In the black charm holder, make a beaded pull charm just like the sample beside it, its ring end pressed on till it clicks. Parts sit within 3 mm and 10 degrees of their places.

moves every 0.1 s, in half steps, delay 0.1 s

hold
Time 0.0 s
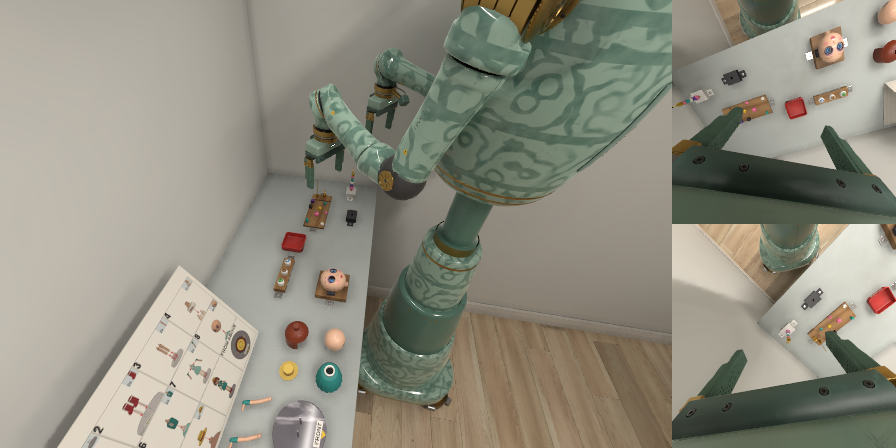C544 R546625496501600500435500424110e611581467 L502630435500600500436500423110e541584375

Re504500509
Re510500526
Re513500534
hold
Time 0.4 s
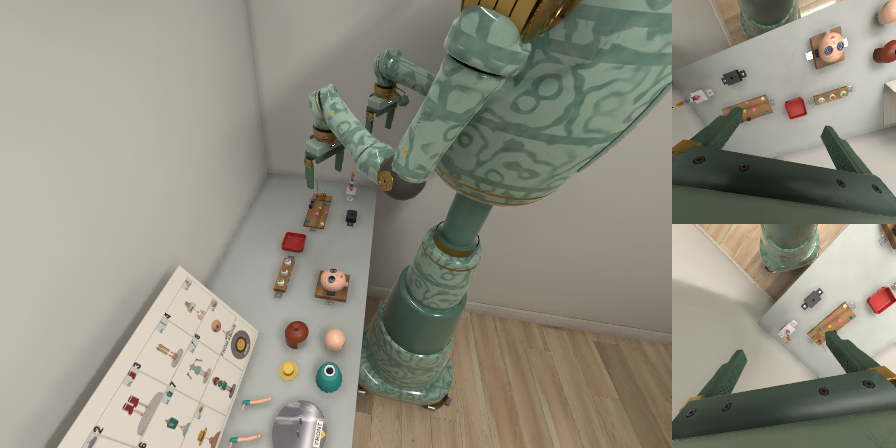C544 R546625496501600500435501424110e612581470 L502631435500600500436500423110e541584375

hold
R501498497
hold
hold
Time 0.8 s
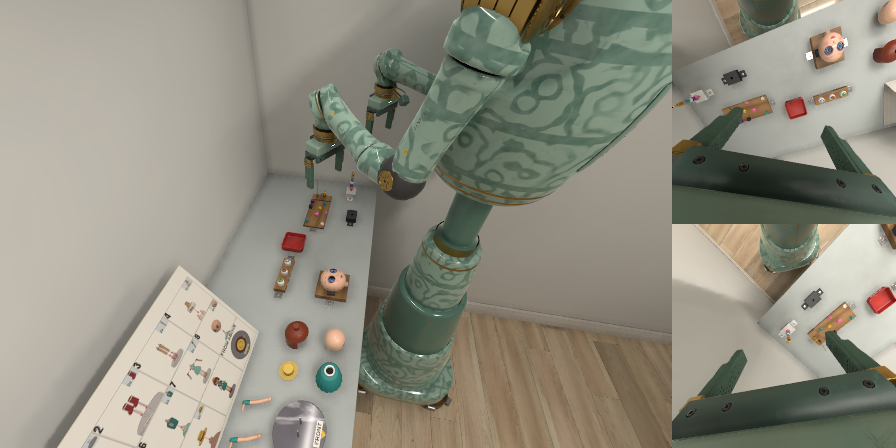C544 R546625496501600500435500424110e613581472 L502631435500600500436500423110e541584375

hold
hold
R500500500 B500501502
B499505509
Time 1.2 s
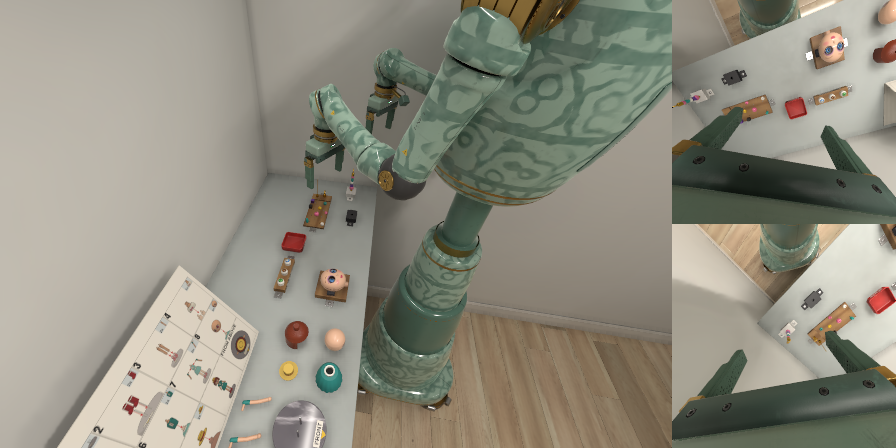C544 R546625496501600500435500424110e613581472 L502631435500600500436500423110e541584375

B497510521
B496516533
B494522545
B492527555
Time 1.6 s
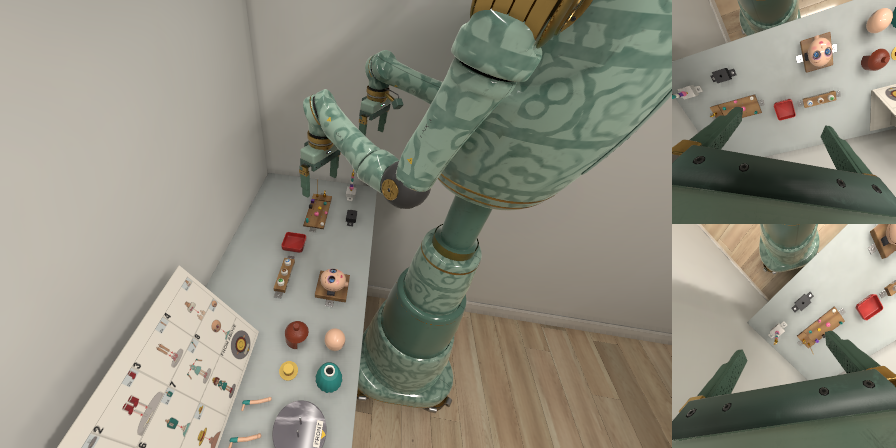C544 R538625487501600500441500419110e608581469 L498630423500600500442500419110e541584368

B491531563
B490534569
B489536573
B489537576
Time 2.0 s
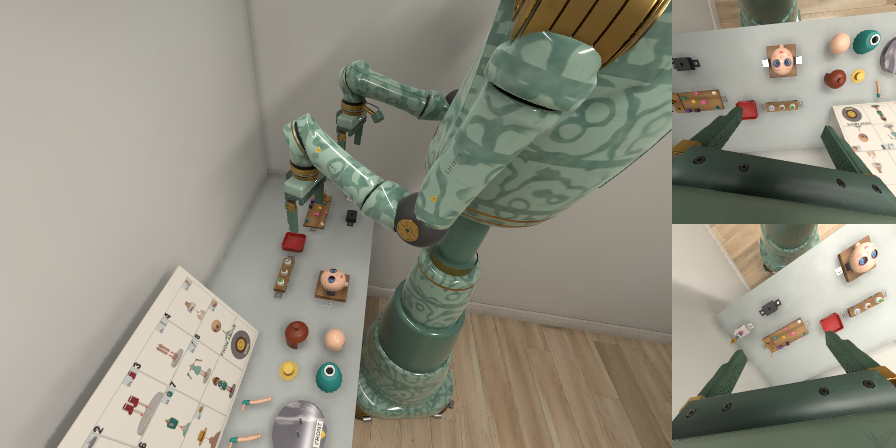C544 R518625459501600500458500409110e591581456 L491631389500600500459500409110e545584345

B489538577
B489537575
B490535570
B491532565
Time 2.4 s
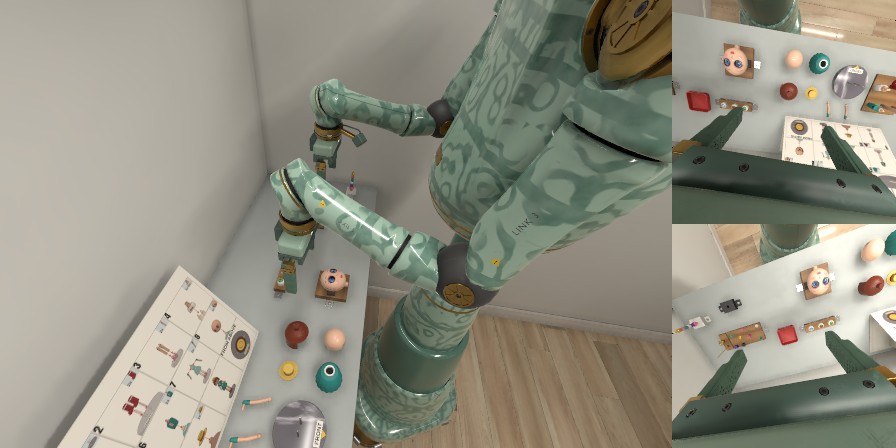C544 R503625423501600500480501402110e575581437 L493631348500600500481500402110e555584317

L503498503 B492528557
B493523548
B495518537
B497513525
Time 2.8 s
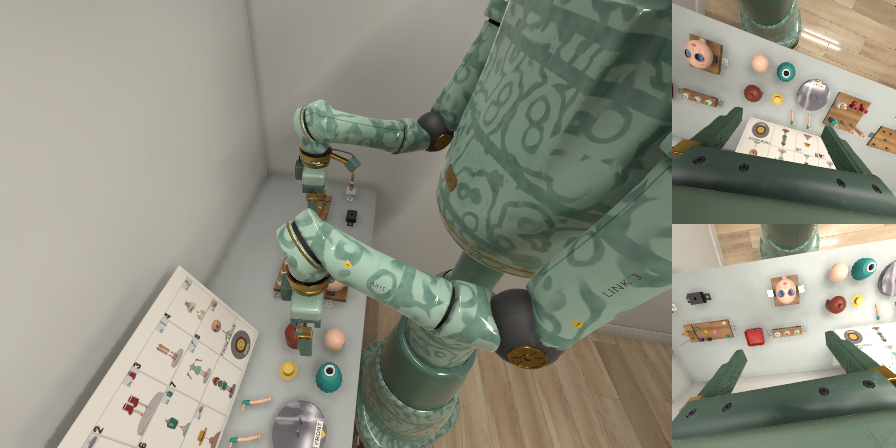C544 R498625395501600501496501400110e565581419 L500631320500600500497500400110e567584299

B499507513
hold
hold
hold
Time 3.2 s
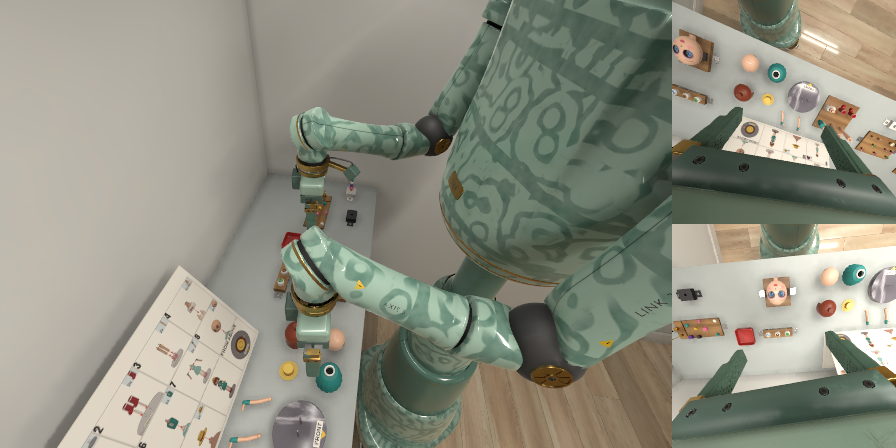C544 R497625389501600501500501400110e563581414 L502631314500600500501500400110e571584294

hold
hold
hold
hold
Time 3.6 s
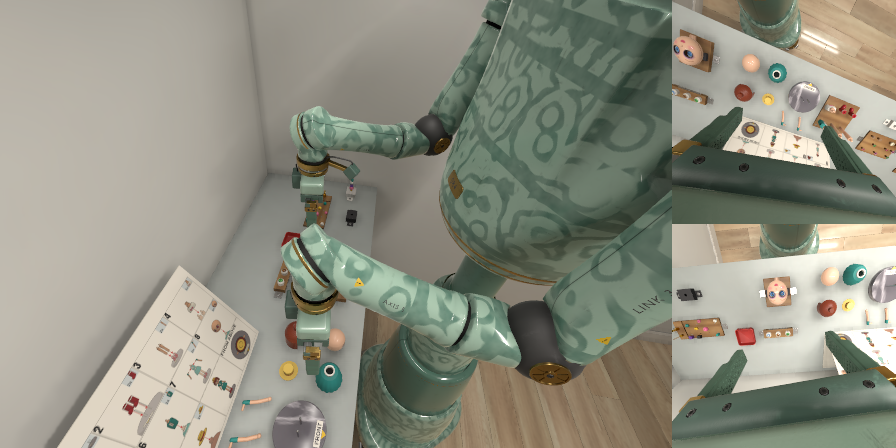C544 R497625390501600500499500400110e563581414 L502631314500600500501500400110e571584294

hold
hold
Le489494466
Le477486434
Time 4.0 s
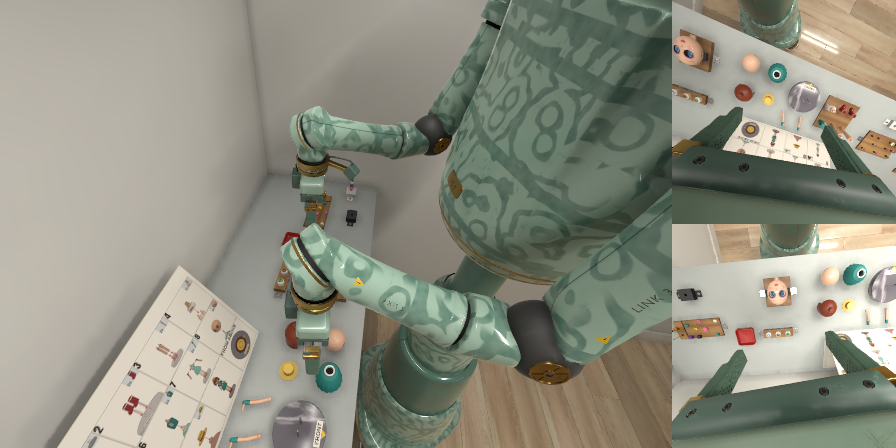C544 R497625390501600500499500400110e563581414 L502630315500600500501500400110e571584294

Le469480426
Le466474429
Le463468433
Le461464438
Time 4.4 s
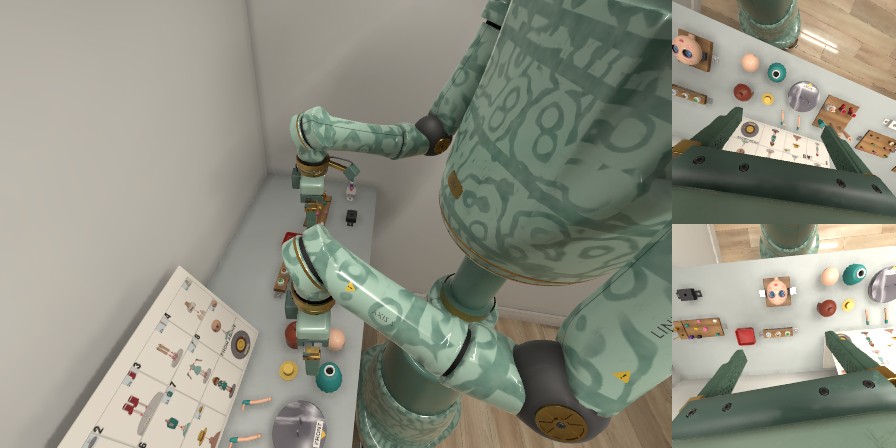C544 R497625389501600500499500400110e563581414 L502630314499600500501500400110e565580279

L502500499e459460443
Le457456450
R500496504500496500460 Le461458459
R500486523500484500460 L502496499
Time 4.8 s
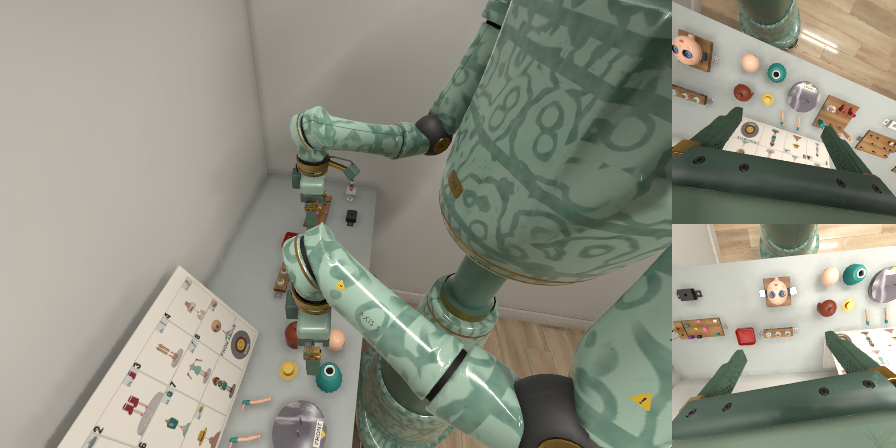C544 R497625390501600500500500400110e563581414 L502631314499600500501500400110e557571267

R500472545500472500460 L502492499
R501462570500466500460 L503486501
R501456587500466500460 L501480502
R501456596500466500482 L501476502
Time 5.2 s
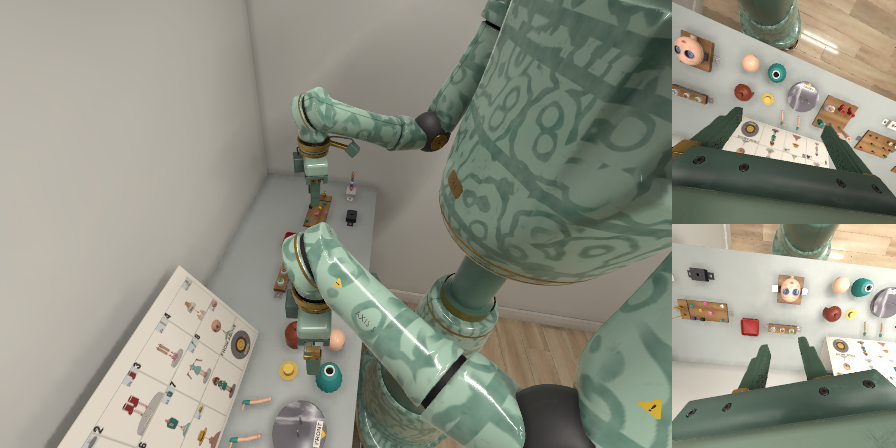C544 R497618401500600500521500402029e564581419 L502628314500600500501500400110e554568264

R499460599500466500500e496494555 L500472500
R498466601502466499500e493486593 L500468500
R499470603502466499500e492472623 L500466500
R500472605500466500500e498458629 L501462502
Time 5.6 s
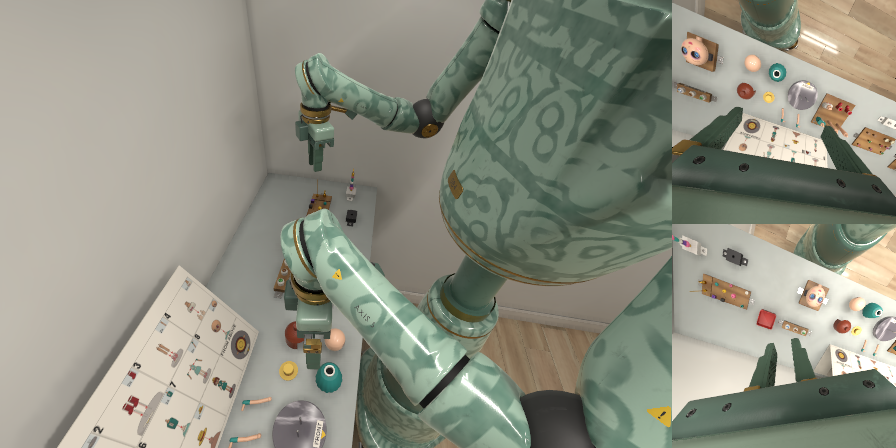C544 R496610423500600501545500411022e563580433 L502622314499600500501500400110e553566262

R500474605500466500500e504450621 L501460502
R502480604499466498500e509446608 L500460500
R502482604499466498500e512446592 L501460497
R498484606500468500500e514458563 L499460498
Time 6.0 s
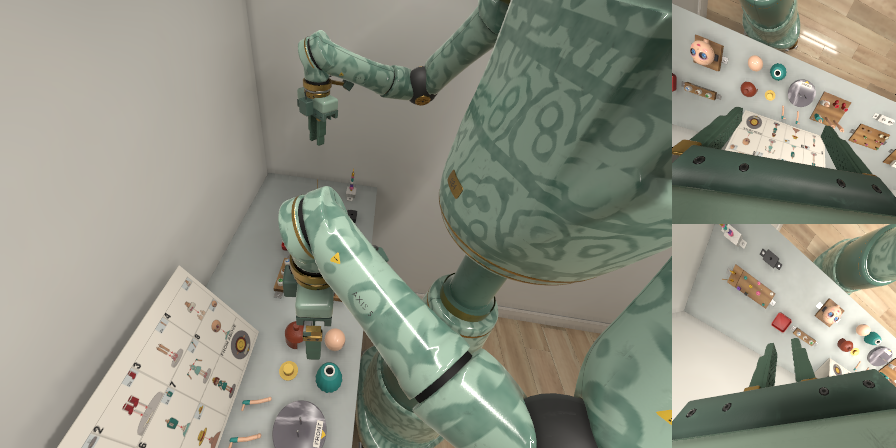C544 R496605446501600500567500425022e563570459 L502613315499600500501500400110e551564260

R498488606501466502500e512474538 L500462500
R500492605500466500500e509484524 L500462500
R500494607500466500500e505486518 L502466499
R499496608501466502500e499484515 L500468500
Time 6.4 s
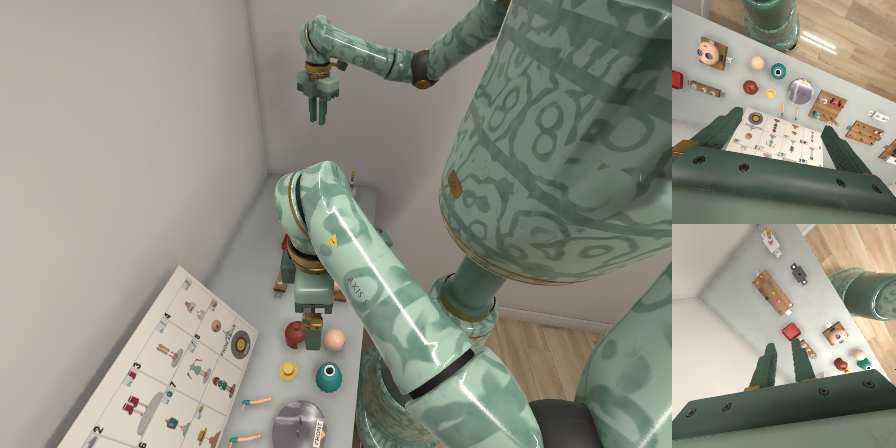C544 R495602469501600499583499444022e565563469 L502605314499600500501500400110e548560258

R498500606503466501500e492482514 L500472500
R498506601502466499500e488480513 L500476500
R500508594502464499500e483480513 L502480499
R500508573503464501500 L500486500
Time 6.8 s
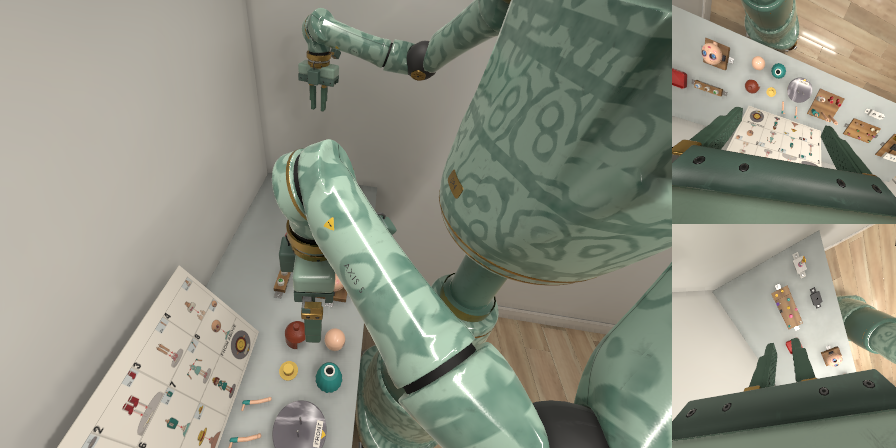C544 R495603492500600499595499468022e564559473 L502599314499600500501500400110e545557257

R501508547501468502500 L500492500
R502504523500482500500
L501498497
R499500498
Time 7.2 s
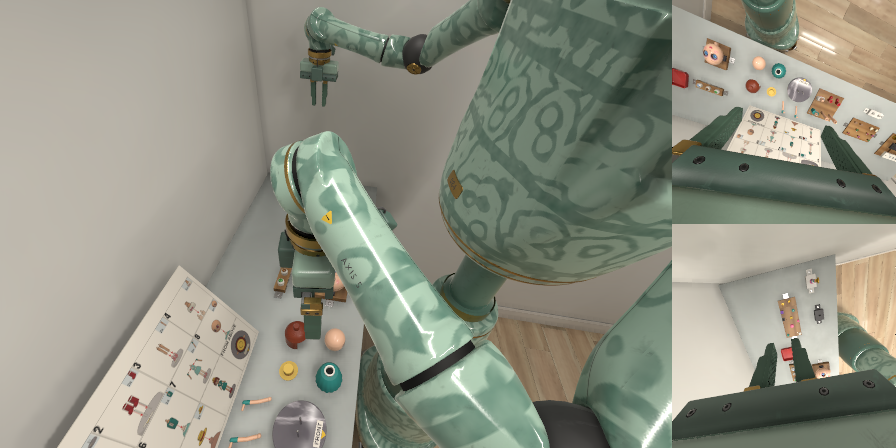C544 R495604501500600499599500485022e561556475 L502598315500600500501500400110e544555257

hold
hold
R502504499 L501504502e493492494
R502514499e505508507 L500512500e488490490
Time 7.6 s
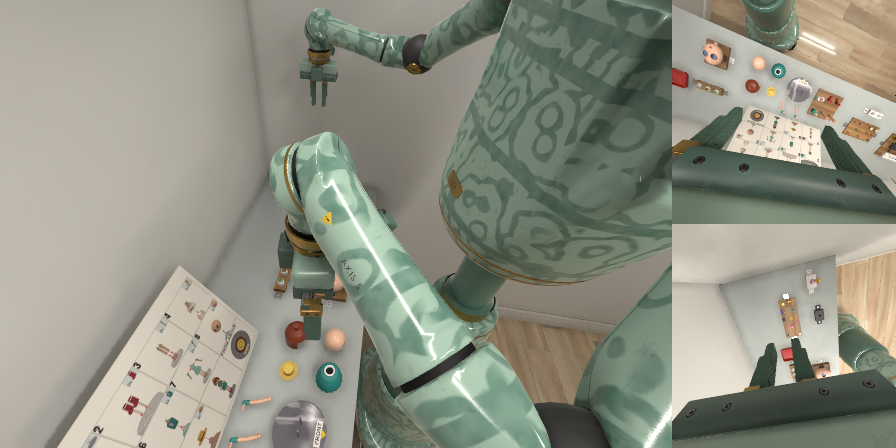C544 R494604501500600499599500485022e561556474 L502598314500600500501500400110e544555256

R500522500e506514510 L501522497e487498488
R500528500e505522509 L502530499e488508490
R500536500e505530509 L500536500e488518492
R500544500e505536509 L500544500e492526495
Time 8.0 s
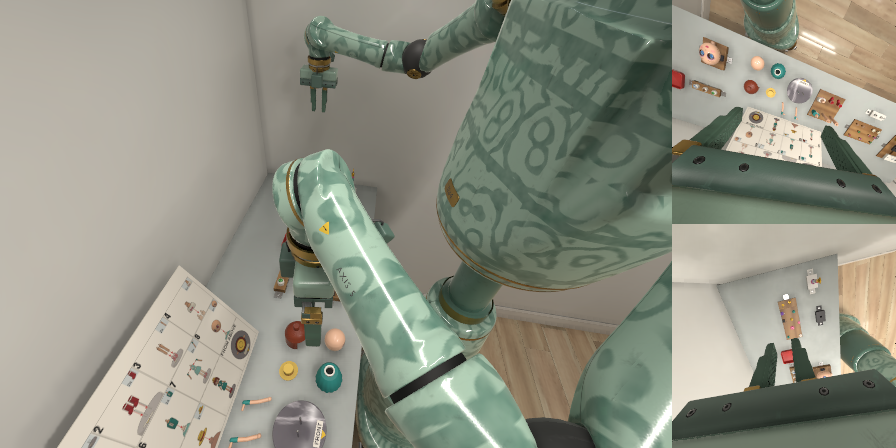C544 R494610501500600499599500485022e562559476 L502604314500600500501500400110e542555254

R502552499e505540507 L502550499e494530496
R500554500e504538505 L502554499e494532496
R502550499e503538503 L500550500e495534498
R500540500e503536503 L500540500e495532498
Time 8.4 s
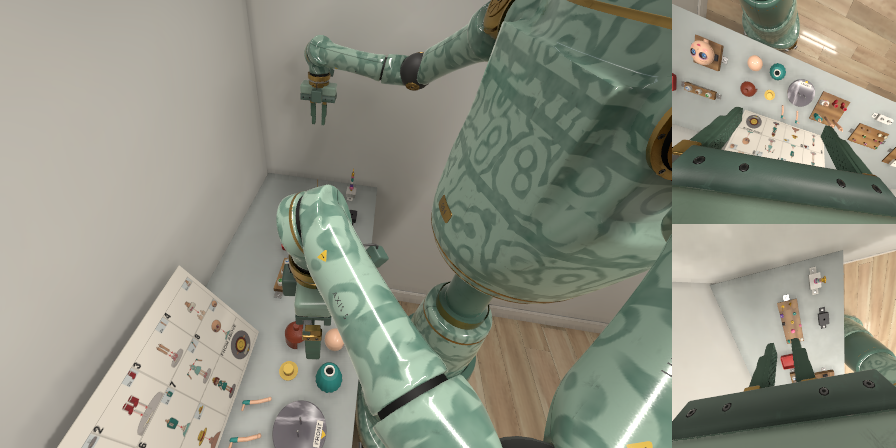C544 R494621501500600499599500485022e563567477 L502615314500600500501500400110e540561253

R500538500e502536506 L502538499e495530498
R500540500e502538506 L502540499e495534498
R502542499e504540505 L500542500e495536498
R502542499e503540503 L500542500e496536500
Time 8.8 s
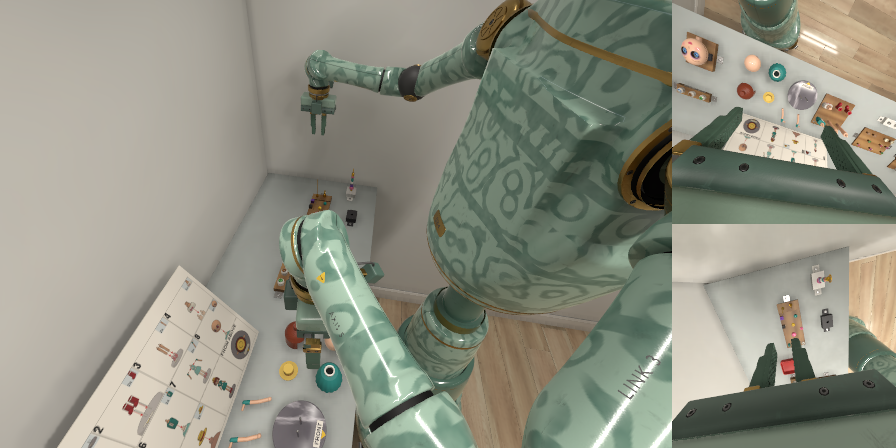C544 R494630501500600499599500485022e563575478 L502624314500600500501500400110e539569252

R502540499e501538504 L500540500e496534500
R500540500e501536504 L502542499e495534498
R500540500e501536504 L502540499e495534498
R500542500e501538504 L500540500e496536500
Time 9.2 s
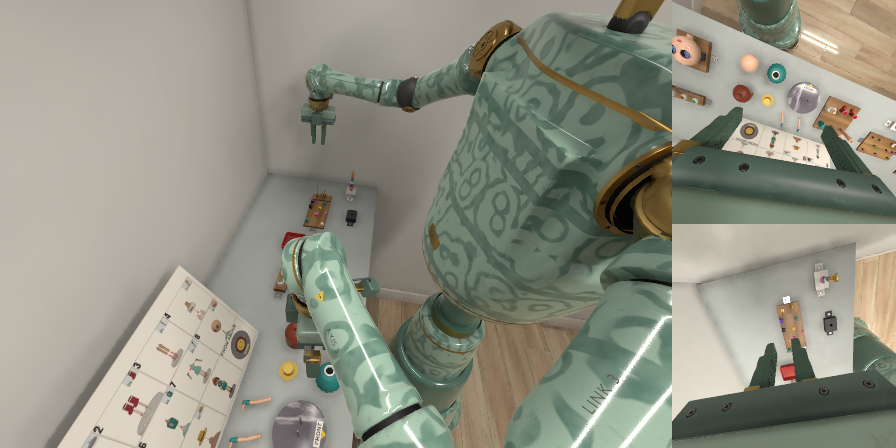C544 R495640501500600499599500485022e563584479 L502634314500600500501500400110e538576252

R500540500e502538506 L500540500e496536500
R502540499e502538506 L502542499e495536498
R502540499e502538506 L502542499e495536498
R502542499e501538504 L499542498e495536498
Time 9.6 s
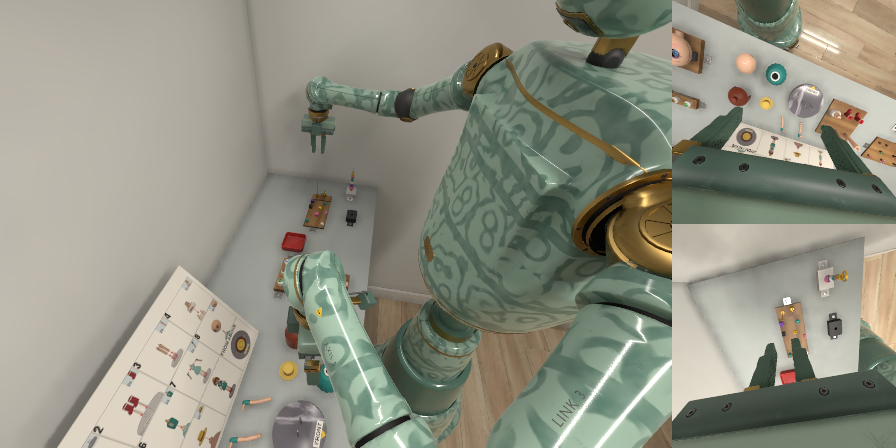C544 R495649501500600499599500485022e564592480 L502643315500600500501500400110e537584251

R500542500e501538504 L499542498e496536500
R500540500e500536504 L502540499e495536498
R500540500e500536506 L502540499e493536498
R500544500e502538506 L500542500e493536498
